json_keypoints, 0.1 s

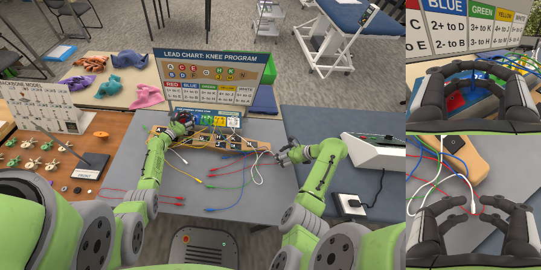R 528 -334 814, 33 36 -87, 75 -67 0, 20, tips 19 -18 131, 18 18 131, -18 18 131, -18 -18 131. L 699 142 874, 87 -50 0, -50 -87 0, 0, tips 18 6 131, 18 -4 131, -18 -10 130, -18 10 130. Base. Camera 105 8 1541, 57 6 -82, 11 -99 0
{"right": {"points": [488.8, -377.3, 919.1, 513.1, -320.6, 814.3, 542.7, -347.0, 814.4], "thumb": [18.5, -17.9, 130.9], "index": [18.4, 17.8, 130.6], "middle": [-18.4, 18.2, 130.9], "ring": [-18.4, -17.6, 130.7]}, "left": {"points": [594.7, 202.6, 873.9, 693.6, 133.8, 874.0, 703.6, 151.1, 874.0], "thumb": [18.3, 6.4, 130.7], "index": [18.4, -4.2, 130.8], "middle": [-18.4, -10.0, 129.7], "ring": [-18.4, 9.5, 129.7]}, "base": [0.0, 0.0, 0.000]}

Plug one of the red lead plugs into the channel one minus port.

{"right": {"points": [490.0, -377.1, 911.1, 514.3, -317.8, 807.7, 544.6, -343.4, 807.7], "thumb": [18.5, -18.5, 130.4], "index": [18.4, 17.7, 130.7], "middle": [-18.4, 18.2, 131.1], "ring": [-18.4, -18.3, 130.2]}, "left": {"points": [594.7, 202.2, 874.2, 693.6, 133.5, 874.3, 703.6, 150.8, 874.3], "thumb": [18.4, -11.8, 115.8], "index": [18.4, 23.5, 106.6], "middle": [-18.4, 16.8, 109.2], "ring": [-18.4, -16.6, 109.2]}, "base": [-0.1, 0.0, 0.000]}
